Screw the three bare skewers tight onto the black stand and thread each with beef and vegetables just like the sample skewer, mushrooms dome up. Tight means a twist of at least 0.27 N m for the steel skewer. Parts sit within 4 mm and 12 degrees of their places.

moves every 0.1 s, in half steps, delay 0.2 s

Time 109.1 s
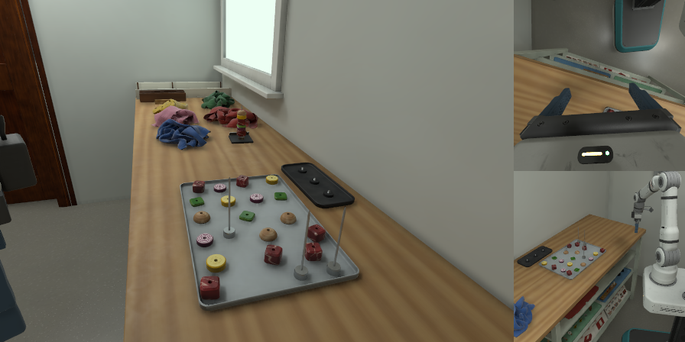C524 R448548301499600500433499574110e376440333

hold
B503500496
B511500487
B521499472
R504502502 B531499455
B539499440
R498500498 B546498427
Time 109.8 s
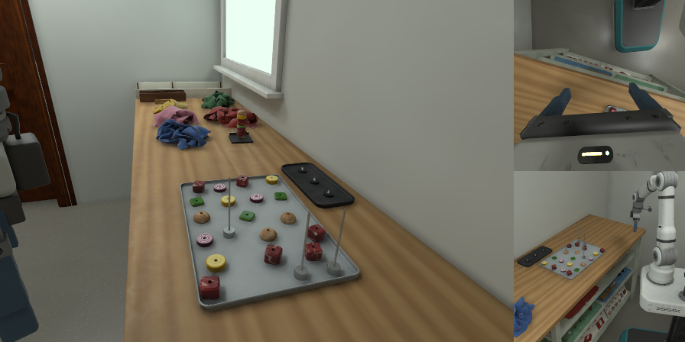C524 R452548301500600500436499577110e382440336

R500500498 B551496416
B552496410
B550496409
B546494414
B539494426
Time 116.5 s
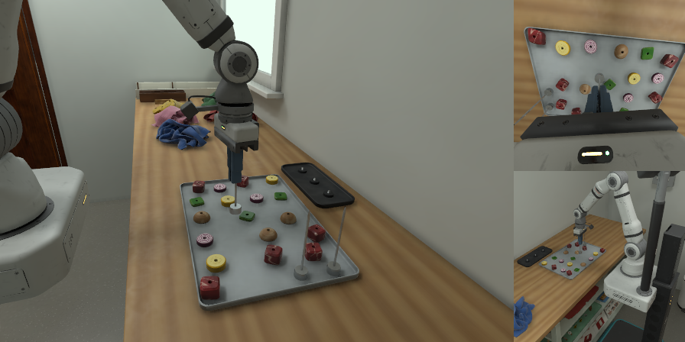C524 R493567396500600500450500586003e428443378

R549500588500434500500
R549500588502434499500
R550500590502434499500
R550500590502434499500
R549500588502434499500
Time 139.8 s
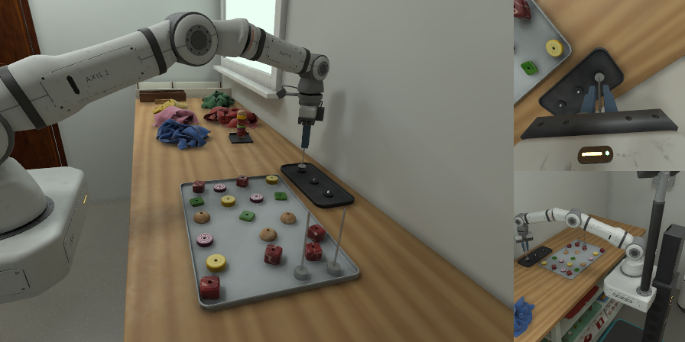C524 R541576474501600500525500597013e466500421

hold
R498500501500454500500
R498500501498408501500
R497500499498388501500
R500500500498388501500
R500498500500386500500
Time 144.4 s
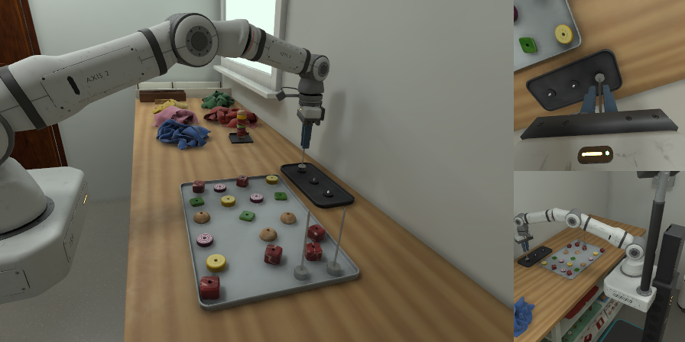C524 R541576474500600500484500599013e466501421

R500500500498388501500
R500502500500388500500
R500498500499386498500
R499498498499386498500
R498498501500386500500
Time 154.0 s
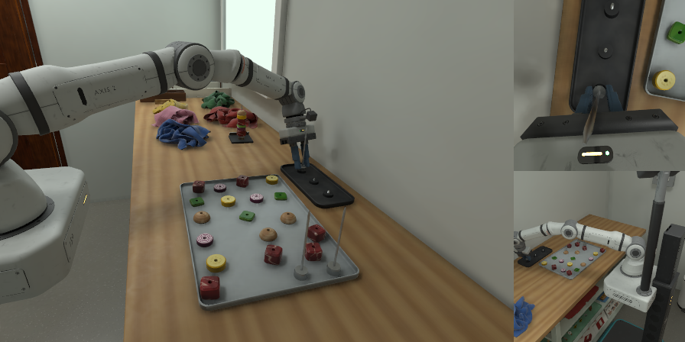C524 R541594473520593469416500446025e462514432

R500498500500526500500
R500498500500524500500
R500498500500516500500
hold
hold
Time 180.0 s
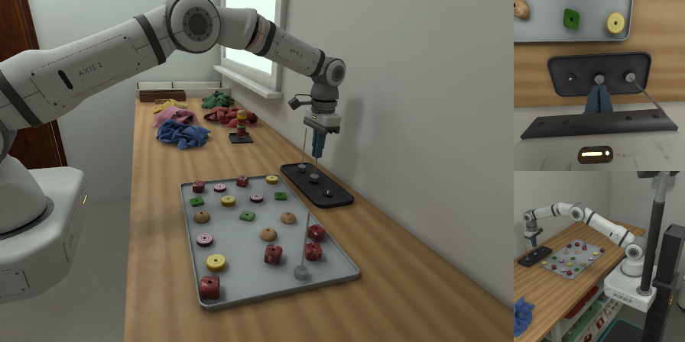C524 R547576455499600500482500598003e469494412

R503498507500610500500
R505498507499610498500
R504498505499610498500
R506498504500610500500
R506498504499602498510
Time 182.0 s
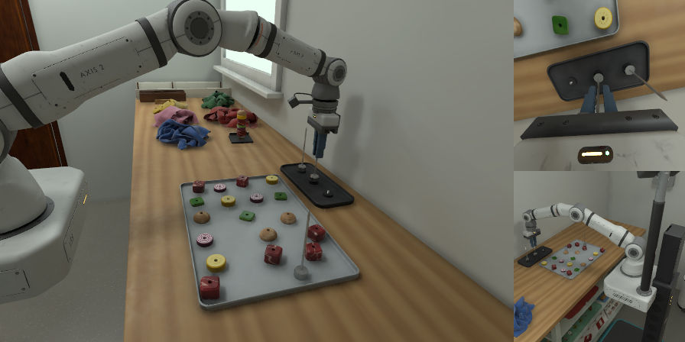C524 R548576456500600499472500596013e469495412

R499498498500392500500
R499498498498392501500
R500500500498392501500
R500500500500392500500
R500500500500392500500
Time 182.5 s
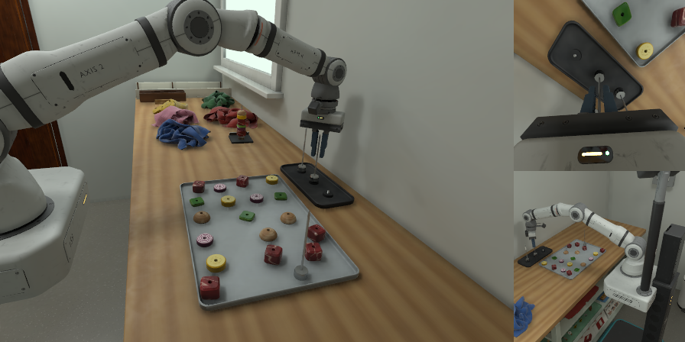C524 R548576456500600499405500531013e469495412

R499498498500392500500
R497500499500392500500
R500498500500392500500
R499498498500398500500
R500500500498434501500
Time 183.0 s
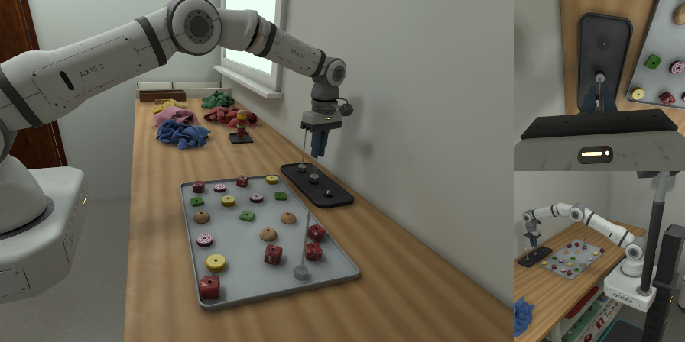C524 R548576456500600499427500432013e469494412

R500500500500474500500
hold
R499498498500500500487
hold
hold
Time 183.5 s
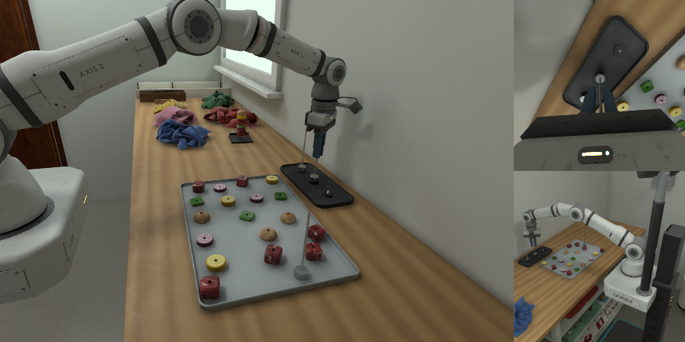C524 R548576455500600499450499413013e469495412

hold
hold
hold
R501500502500508500500
R501500502500544500500
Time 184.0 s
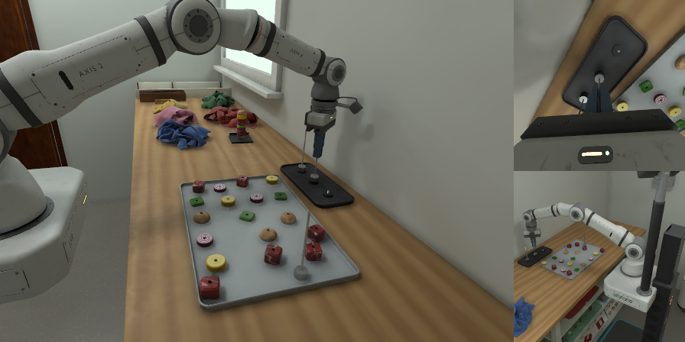C524 R548576455500600499450499413003e469494412

R501500502500582500500
R501500502500604500500
R501500502500610500500
R501500502500610500500
R501500502500610500500
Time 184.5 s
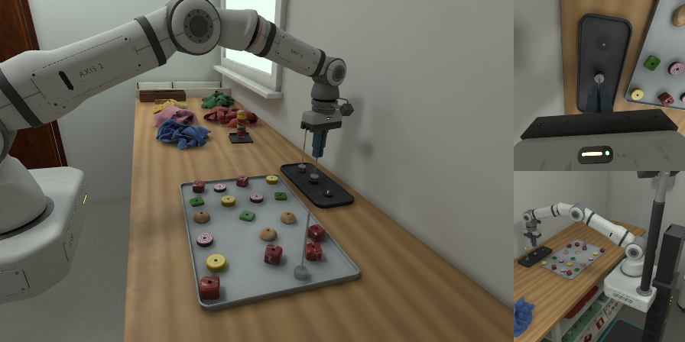C524 R548576455500600499407499464003e469495412

R501500502500610500500
R501500502499610498500
R501500502499610498500
R501500502499610498500
R501500502499610498500
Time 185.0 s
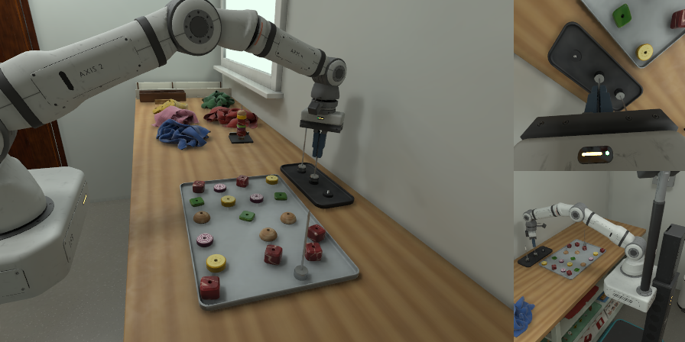C524 R547576455499600499418500557003e469495412

R501500502499610498500
R501500502499610498500
R501500502499610498500
R501500502499610498500
R501500502499610498500
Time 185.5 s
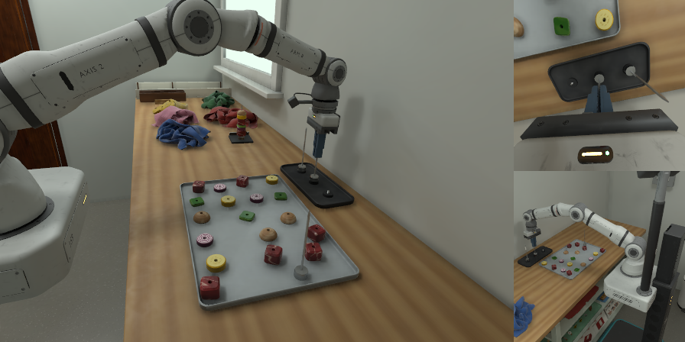C524 R547576455499600499491501600003e469495412

R501500502499610498500
R501500502499610498500
R501500502499608498500
R501500502497602499510
R501500502497566499500
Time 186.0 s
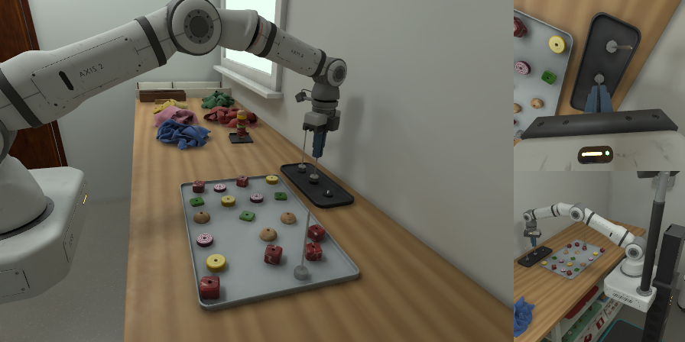C524 R547576455499600500583501556003e469494412

R501500502497528499500
hold
hold
hold
R500500500500456500500
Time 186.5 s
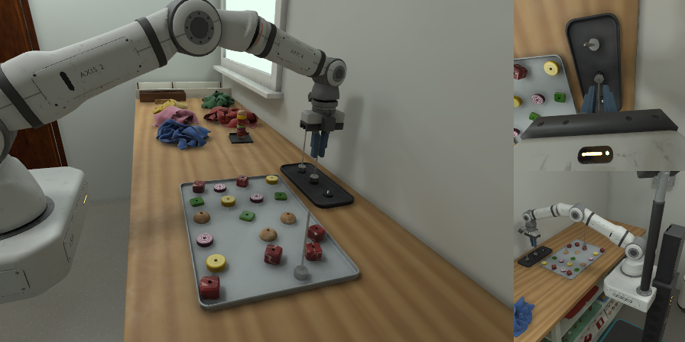C524 R548576455499600499596501529013e469495412

R500500500500414500500
R500500500500394500500
R500498500500392500500
R500498500501392502500
R499498498501392502500
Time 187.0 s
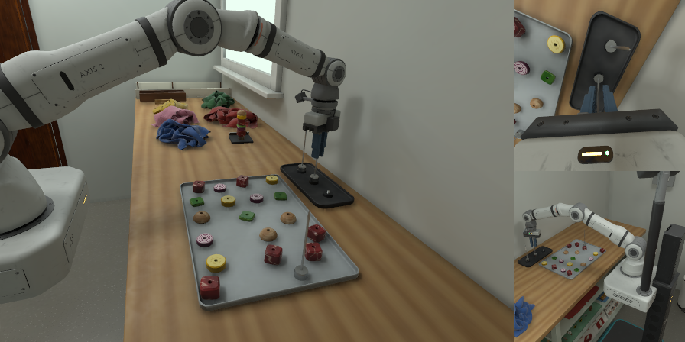C524 R548577456500600499564501577013e469495412

R499500498500392500500
R500500500500392500500
R500500500498392501500
R500500500498392501500
R500500500500392500500
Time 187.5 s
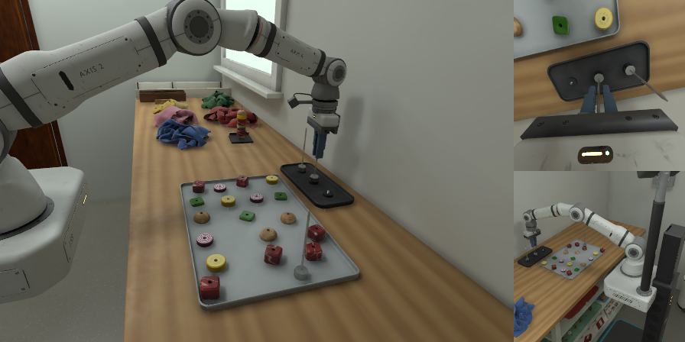C524 R548576455499600499463501593013e469495412

R500498500500392500500
R500498500500392500500
R500500500500392500500
R497500499500392500500
R499500498498392501500
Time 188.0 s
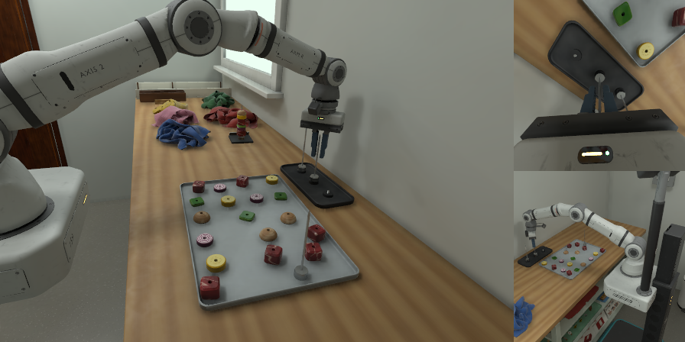C524 R548576456500600499405500531013e469495412

R500498500498392501500
R500500500501392502500
R500500500501392502500
R500498500500398500500
R498498501500434500500
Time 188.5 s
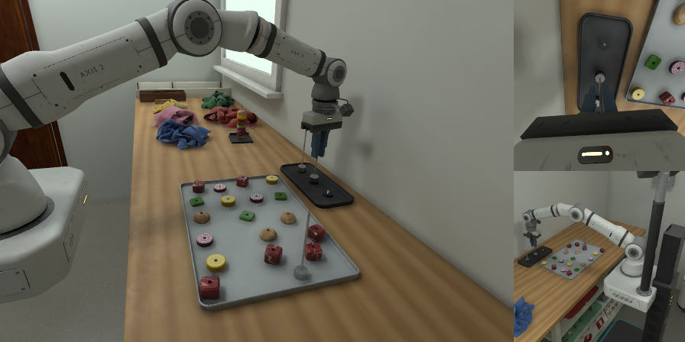C524 R548577455499600499421499439013e469495412

R498498501500474500500
hold
R500500500500500500487
R500500500
hold
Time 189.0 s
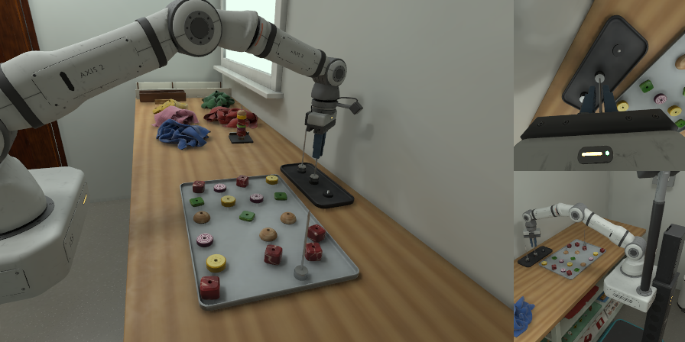C524 R548576455499600499450499413013e469495412

hold
hold
hold
R501500502500508500500
R501500502500544500500
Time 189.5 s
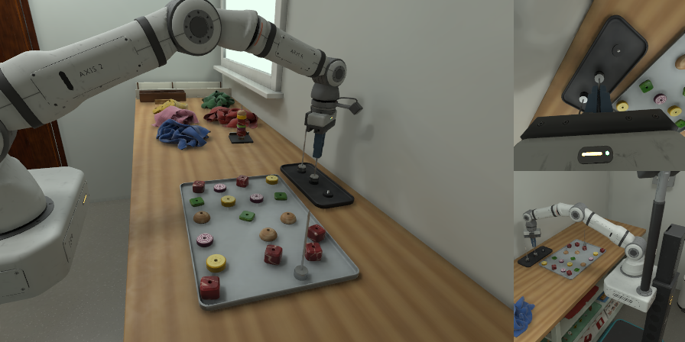C524 R547576455499600499450499413003e469495412

R501500502500582500500
R501500502500604500500
R501500502500610500500
R501500502499610498500
R501500502499610498500
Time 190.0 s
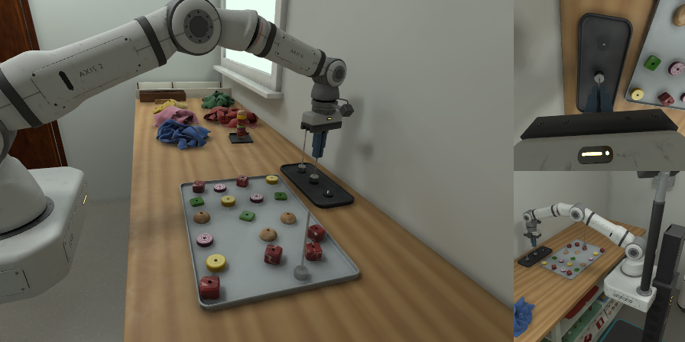C524 R548576455499600500407499464003e469495412

R501500502500610500500
R501500502500610500500
R501500502499610498500
R501500502499610498500
R501500502500610500500
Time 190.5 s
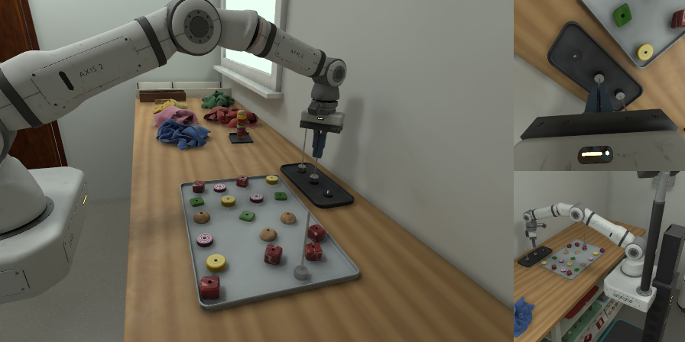C524 R547577455499600499418500557003e469495412

R501500502499610498500
R501500502499610498500
R501500502499610498500
R501500502499610498500
R501500502499610498500
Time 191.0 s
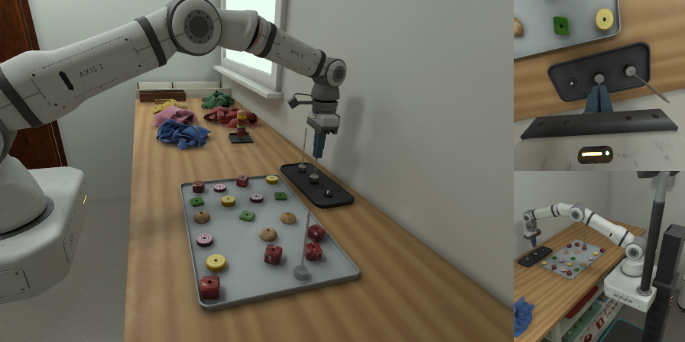C524 R547577455499600499501501600003e469495412

R501500502499610498500
R501500502499610498500
R501500502499610498500
R501500502499602498510
R501500502499566498500
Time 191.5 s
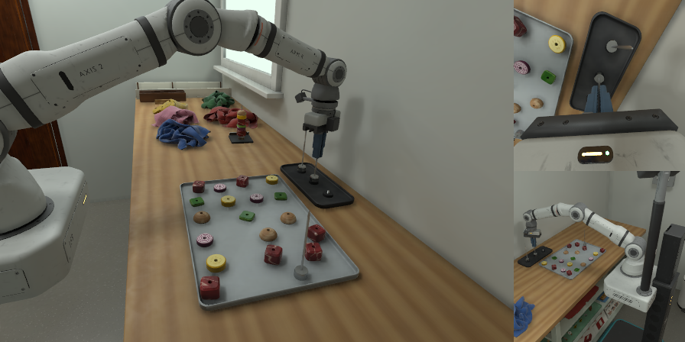C524 R547577455499600500583501556003e469495412

R501500502499528498500
hold
hold
R500498500
hold
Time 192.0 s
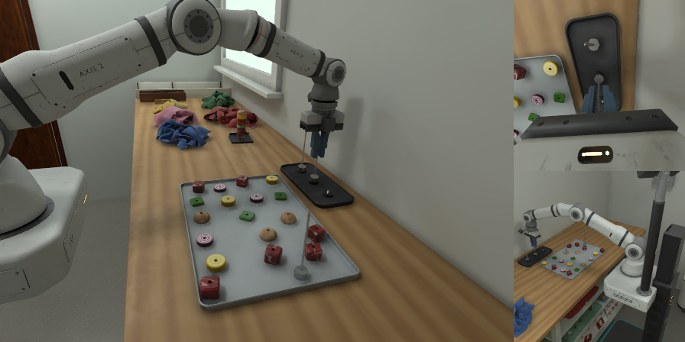C524 R548577455500600499596500529013e469494412

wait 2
R500500500499456503500
R500500500499414503500
R500502500500394500500
R500498500500392500500
R499498498500392500500
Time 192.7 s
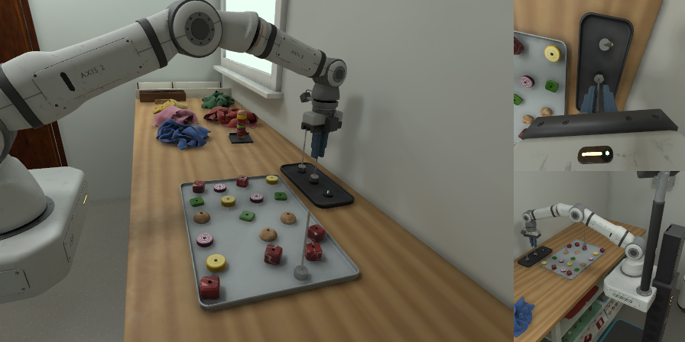C524 R548577456499600499571501570013e469495412

R500500500500392500500
R500500500500392500500
R500498500499392503500
R500500500499392503500
R500500500500392500500
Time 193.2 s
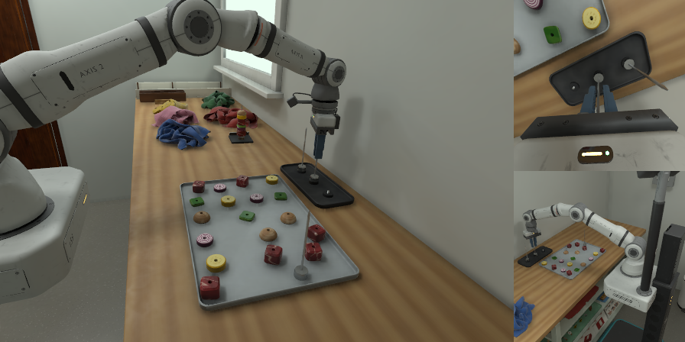C524 R548577455500600499492501600013e469495412

R499498498500392500500
R499498498500392500500
R500500500500392500500
R500500500500392500500
R498498501500392500500
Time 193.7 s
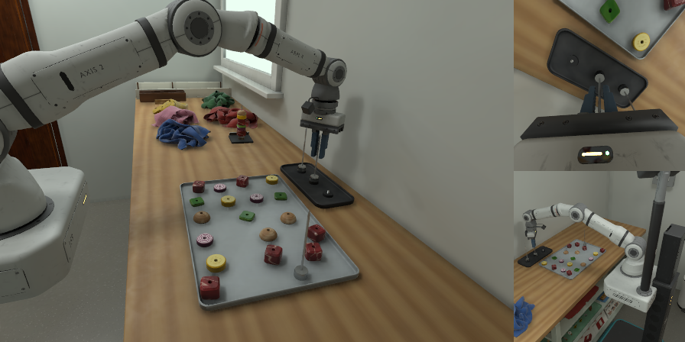C524 R548577455500600499409500541013e469495412

R498500501498392501500
R500500500498392501500
R500500500501392502500
R500498500501392502500
R499498498500398500500
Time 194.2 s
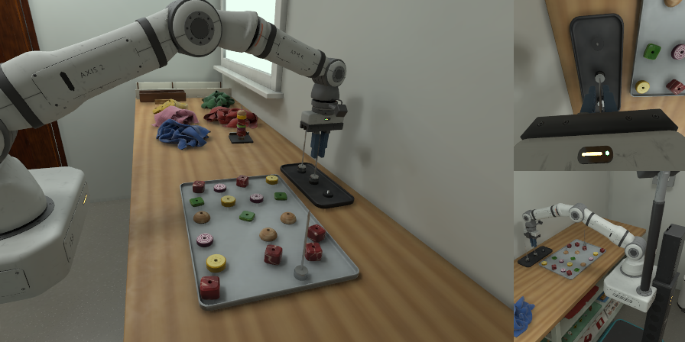C524 R548577456500600499410499456013e469495412

R500500500500434500500
R500500500500474500500
hold
R500498500500500500487
hold
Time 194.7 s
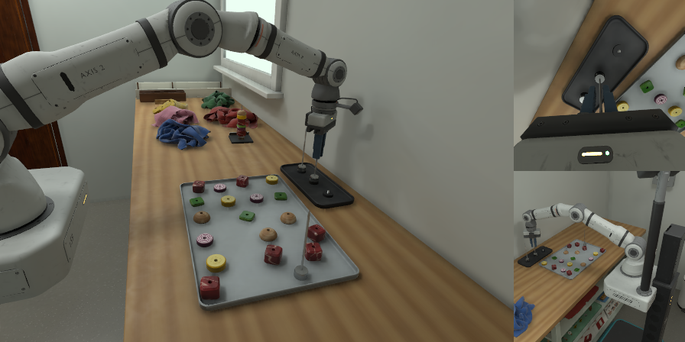C524 R548577455499600499450499413013e469496412

hold
hold
R501500502500508500500
R501500502500544500500
R501500502500584500500
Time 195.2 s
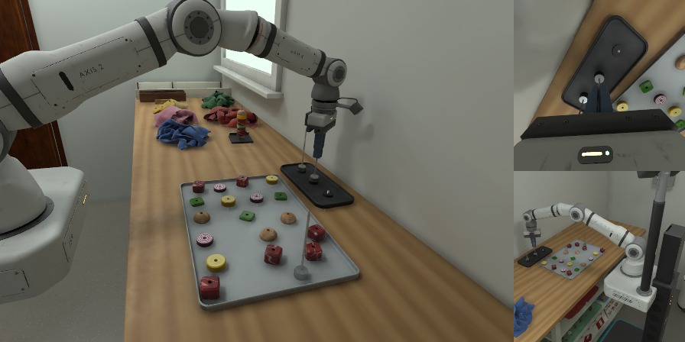C524 R548577455499600499450499414003e469495412

R501500502500604500500
R502500504500608500500
R502500504500610500500
R502500504500610500500
R502500504499610498500
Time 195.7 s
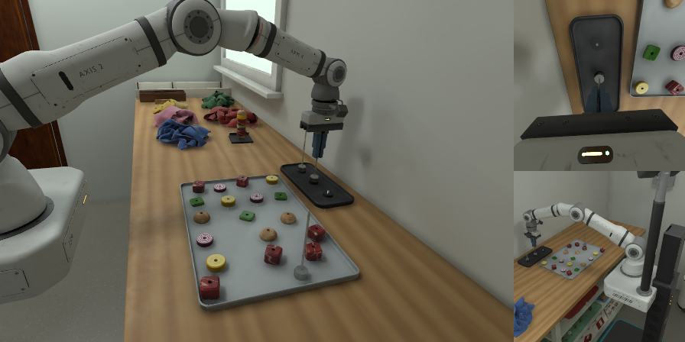C524 R548577455499600499402499483003e469495412

R502500504499610498500
R502500504500610500500
R503500503500610500500
R503500503499610498500
R503500503499610498500
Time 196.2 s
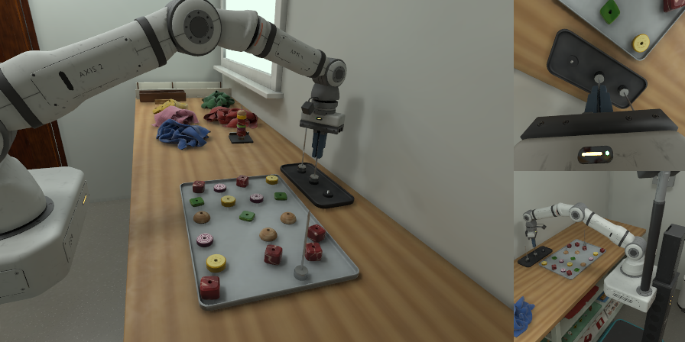C524 R547577455499600499424500564003e469495412

R503500503499610498500
R503500503499610498500
R503500503499610498500
R503500501499610498500
R503500501499610498500
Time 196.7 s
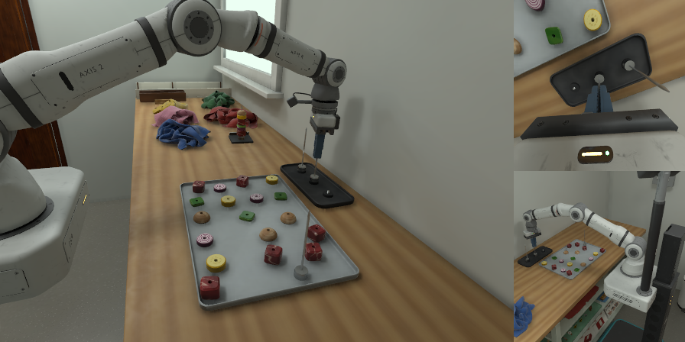C524 R547577455499600500510501599003e469495412

R503500501499610498500
R503500501499610498500
R503500501499604498510
R503500501497568499500
hold
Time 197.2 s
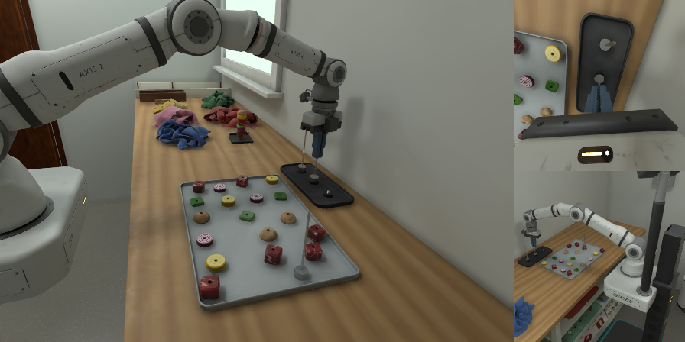C524 R547577455499600500592501540003e469495412

hold
hold
hold
hold
R500500500500458500500
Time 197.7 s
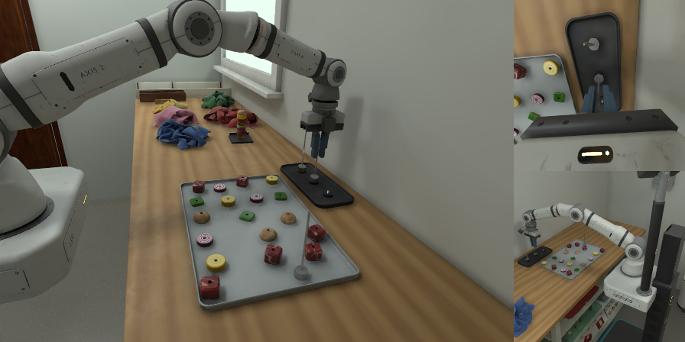C524 R548577455499600499596501529013e469495412

R500500500500414500500
R500500500500394500500
R500498500501392502500
R499498498501392502500
R499500498500392500500
